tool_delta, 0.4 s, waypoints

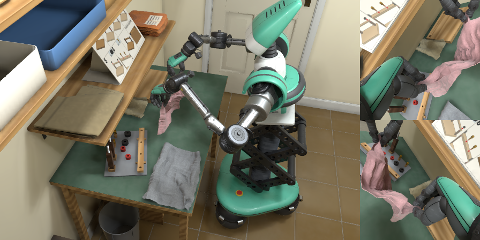R -21 1023 1440, -4 100 -2, -96 -4 -27, 0, tips 15 28 122, 21 42 122, 5 42 123, -12 47 122, -28 49 109. L -74 1025 1238, -3 100 1, 72 3 -69, 0, tips 16 -37 125, 23 -51 126, 5 -49 127, -12 -47 122, -28 -58 108. Base. Camera 1286, 0 67 74, 100 0 0

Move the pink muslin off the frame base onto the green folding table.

R527442639t501509498i498496498m500499500r500500500l500500500 L534555639500500502500t502476490i497512494m500508496r500500500l500500500 B500500500
